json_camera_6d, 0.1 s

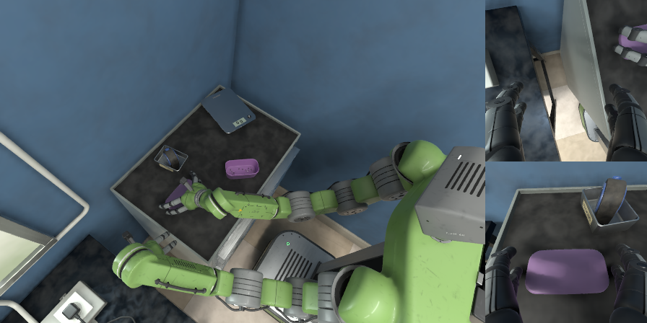R -234 114 988, -66 -5 75, 56 -70 45, 126, tips 18 -82 141, 18 82 141, -18 81 142, -18 -81 142. L -289 293 837, -19 24 95, 76 -58 30, 126, tips 18 74 147, 18 -74 147, -18 -74 147, -18 74 147. Camera 969, 11 -47 -88
{"right": {"position": [-0.234, 0.114, 0.988], "rotation": [-0.504, -0.715, -0.485, 0.560, -0.698, 0.447], "gripper": 0.126, "thumb": [0.018, -0.082, 0.141], "index": [0.018, 0.082, 0.141], "middle": [-0.018, 0.081, 0.142], "ring": [-0.018, -0.081, 0.142]}, "left": {"position": [-0.289, 0.293, 0.837], "rotation": [-0.623, -0.779, 0.070, 0.758, -0.579, 0.299], "gripper": 0.126, "thumb": [0.018, 0.074, 0.147], "index": [0.018, -0.074, 0.147], "middle": [-0.018, -0.074, 0.147], "ring": [-0.018, 0.074, 0.147]}}

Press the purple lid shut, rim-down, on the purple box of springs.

{"right": {"position": [-0.234, 0.114, 0.990], "rotation": [-0.504, -0.711, -0.490, 0.561, -0.701, 0.440], "gripper": 0.126, "thumb": [0.018, -0.070, 0.147], "index": [0.018, 0.071, 0.147], "middle": [-0.018, 0.070, 0.146], "ring": [-0.018, -0.069, 0.147]}, "left": {"position": [-0.289, 0.293, 0.837], "rotation": [-0.623, -0.779, 0.070, 0.758, -0.579, 0.299], "gripper": 0.126, "thumb": [0.018, 0.074, 0.147], "index": [0.018, -0.074, 0.147], "middle": [-0.018, -0.074, 0.147], "ring": [-0.018, 0.074, 0.147]}}
